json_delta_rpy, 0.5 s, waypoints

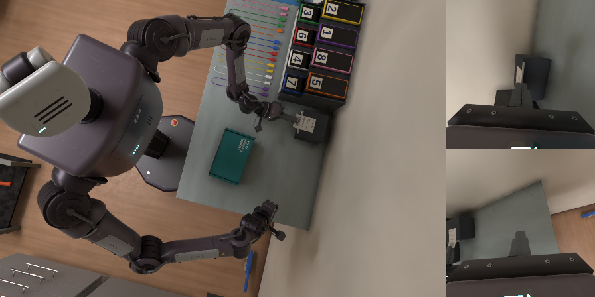R 622 -27 127, 39 39 -84, 8 -92 -39, 0. L 548 347 82, 96 17 -22, -21 -4 -98, 0. Base. Camera 394 -11 1246, -5 10 -99, 90 44 -1

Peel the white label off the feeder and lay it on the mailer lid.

{"right": {"position": {"x": -0.1, "y": 0.3, "z": 0.2}}, "left": {"position": {"x": -34.3, "y": -27.6, "z": 43.0}, "rotation": {"roll": -1.2, "pitch": 5.8, "yaw": -0.8}}, "base": {"forward": -0.4, "left": 0.1, "turn_left": 0.0}}
